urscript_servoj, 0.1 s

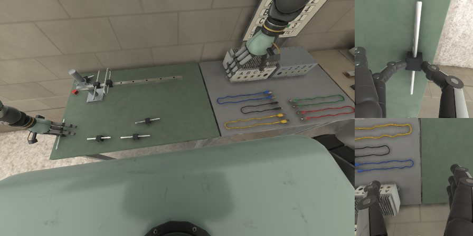R joints -31 131 35 113 -72 30 51, 473 -346 348, 0 0 -100, 0 100 0, 126, tips 0 -75 145, 23 74 147, 0 74 147, -23 74 147. L joints 85 72 -121 63 -57 16 -3, 435 654 37, 0 -3 -100, -3 100 -3, 24, tips 0 22 144, 23 -90 140, 0 -21 146, -23 -90 140. Torso joints 849. Base. Camera 116 -7 704, 43 -6 -90, -14 -99 0
servoj([-0.5362, 2.2797, 0.6106, 1.9783, -1.2548, 0.5165, 0.8908]) # right
rq_move(0) # right
set_thumb([0.000, -0.075, 0.145]) # right
set_index([0.023, 0.074, 0.147]) # right
set_middle([0.000, 0.074, 0.147]) # right
set_ring([-0.023, 0.074, 0.147]) # right
servoj([1.4879, 1.2521, -2.1103, 1.0956, -0.9916, 0.2776, -0.0459]) # left
rq_move(206) # left
set_thumb([0.000, 0.022, 0.144]) # left
set_index([0.023, -0.090, 0.140]) # left
set_middle([0.000, -0.021, 0.146]) # left
set_ring([-0.023, -0.090, 0.140]) # left
set_torso([0.849])
set_base([0.000, 0.000, 0.0000])

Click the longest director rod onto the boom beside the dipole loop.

servoj([1.4954, 1.2567, -2.1088, 1.1007, -0.9997, 0.2741, -0.0483]) # left
rq_move(236) # left
set_thumb([0.000, -0.015, 0.122]) # left
set_index([0.023, -0.088, 0.141]) # left
set_middle([0.000, 0.032, 0.106]) # left
set_ring([-0.023, -0.088, 0.141]) # left
set_base([0.000, 0.000, -0.0004])
